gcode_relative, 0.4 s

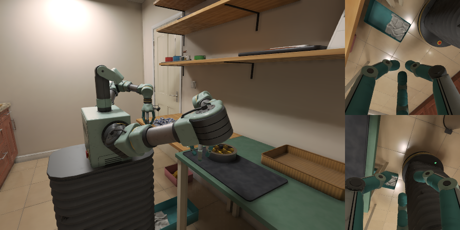R 362 -297 186, 0 0 -100, -97 24 0, 45, tips 0 -31 146, 26 16 147, -27 15 147. L 363 294 180, 0 0 -100, -49 -87 0, 12, tips 0 14 147, 12 -7 147, -12 -7 147. Base. Camera -119 -858 546, 50 84 -24, 86 -51 1

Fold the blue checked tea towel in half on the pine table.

T1 G91 G1 X-0.1 Y1.5 Z0.5 A0.0 B0.0 C0.0 S45.3
T2 G91 G1 X-0.1 Y1.5 Z-0.5 A-0.1 B0.0 C0.0 S12.0
M100 (base) -70.1 74.8 0.0
